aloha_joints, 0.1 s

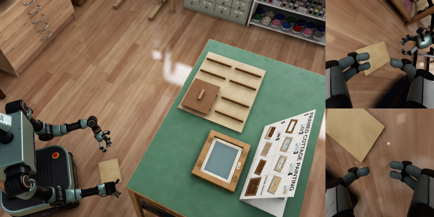R joints 13 0 66 17 -82 48, 464 -170 80, -5 28 -96, 62 -74 -26, 41, tips 0 -30 129, 12 28 130, -12 28 130. L joints 6 0 88 40 -80 69, 502 90 201, 22 -63 -74, -38 -76 53, 40, tips 0 30 129, 12 -28 130, -12 -27 130. Torso joints 152. Base. Camera 666 -924 2153, 13 53 -84, 96 -27 -2
[0.100, 0.000, 1.536, 0.698, -1.392, 1.207, 0.32, 0.000, 0.030, 0.129, 0.012, -0.028, 0.130, -0.012, -0.027, 0.130, 0.230, -0.002, 1.144, 0.289, -1.435, 0.844, 0.32, 0.000, -0.030, 0.129, 0.012, 0.028, 0.130, -0.012, 0.028, 0.130, 0.152, 0.000, 0.000, 0.000]

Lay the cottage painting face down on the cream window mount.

[0.116, -0.061, 1.459, 0.517, -1.396, 1.302, 0.32, 0.000, 0.029, 0.129, 0.012, -0.029, 0.130, -0.012, -0.028, 0.130, 0.226, -0.032, 1.142, 0.279, -1.414, 1.011, 0.32, 0.000, -0.029, 0.129, 0.012, 0.029, 0.130, -0.012, 0.030, 0.131, 0.152, 0.000, 0.000, 0.000]
